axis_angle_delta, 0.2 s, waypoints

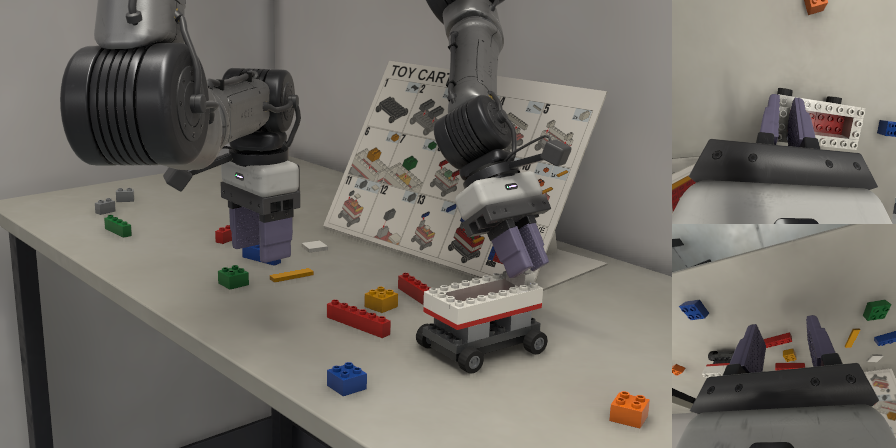R 65 -59 119, 0 0 -100, -76 65 0, 52. L 378 -10 104, 44 -43 -79, -70 -71 0, 14. Base. Camera 404 -1137 488, -21 93 -29, 97 22 0

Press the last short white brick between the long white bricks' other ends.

right position: 0.0 0.0 0.0
left position: -0.2 0.2 -0.4; rotation: -0.79 -0.62 -0.01 4.0; gripper: 0.0
base: 0.0 0.0 0.0
